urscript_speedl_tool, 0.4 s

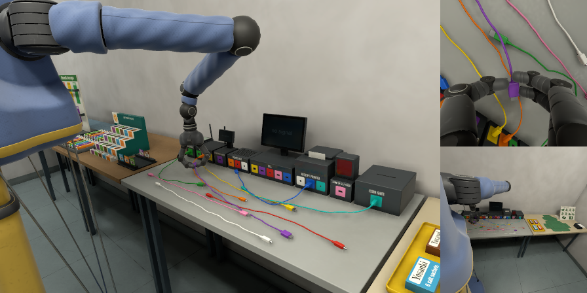R -167 509 1300, -1 100 -4, -100 -1 6, 10, tips 0 -20 158, 15 6 160, -15 20 160. Base. Camera 570, -3 31 95, 100 9 0

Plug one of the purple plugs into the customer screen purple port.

speedl(in_tool([-0.115, -0.074, -0.001, -0.04, -0.05, 1.15]), a=5)
rq_move(255)
set_thumb([0.000, 0.013, -0.009])
set_index([0.000, -0.007, -0.007])
set_middle([0.000, -0.007, -0.004])
set_base([0.000, 0.000, 0.000])
